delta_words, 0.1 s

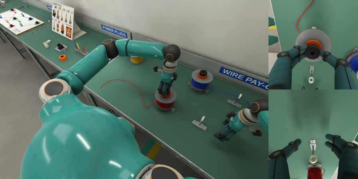R 356 667 297, -17 98 14, -64 0 -77, 66, tips 0 -42 146, 12 41 146, -12 41 147. L 121 604 504, -2 100 -2, 64 3 77, 29, tips 0 23 145, 12 -23 146, -12 -24 146. Base. Camera 744, -7 76 65, 100 9 0

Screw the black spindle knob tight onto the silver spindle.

R left 1 up 1 open 1t500500500i500501500m500501500 L left 3 cw 27 close 15t500470486i500524491m500523491 B500500500
